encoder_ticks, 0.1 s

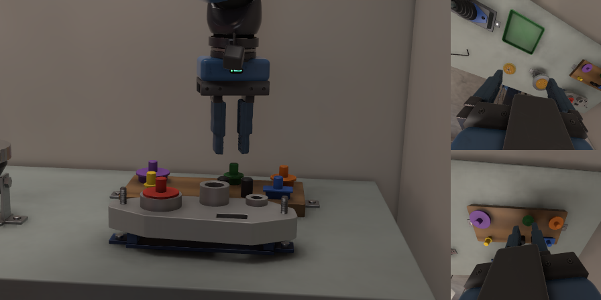R joints 35 26 56 0 -81 -35, 487 -504 77, 0 0 -100, 0 -100 0, 25. L joints -32 32 80 0 -112 32, 531 -68 272, 0 0 -100, 0 -100 0, 94. Torso joints 831. Camera -465 -317 293, 96 -18 -23, -18 -98 3
2450,2340,2684,2047,1121,1647,25,1682,2416,2960,2048,768,2414,94,831

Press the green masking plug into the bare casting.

2455,2350,2665,2047,1130,1643,25,1682,2415,2961,2048,768,2414,94,831
